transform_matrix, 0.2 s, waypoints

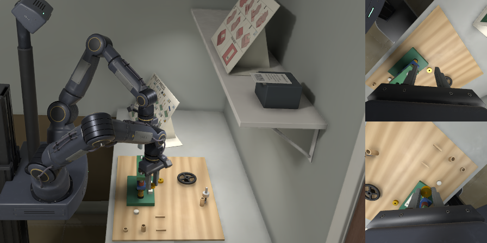R 448 -148 140, 0 0 -100, -75 -66 -1, 28. L 422 92 182, 0 0 -100, 73 68 0, 44. Base. Camera 354 -1588 1190, 12 88 -47, 99 -9 8
right matrix: 0.661 -0.750 0.003 0.448 -0.750 -0.661 0.004 -0.148 -0.001 -0.005 -1.000 0.140; gripper: 0.028
left matrix: -0.684 0.730 -0.002 0.422 0.730 0.684 -0.001 0.092 0.000 -0.002 -1.000 0.182; gripper: 0.044
base: 0.000 0.000 0.000

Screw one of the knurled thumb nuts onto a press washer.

right matrix: 0.781 -0.624 0.001 0.435 -0.624 -0.781 0.005 -0.127 -0.002 -0.005 -1.000 0.191; gripper: 0.000
left matrix: -0.762 0.648 -0.002 0.433 0.648 0.762 -0.001 0.136 0.001 -0.002 -1.000 0.157
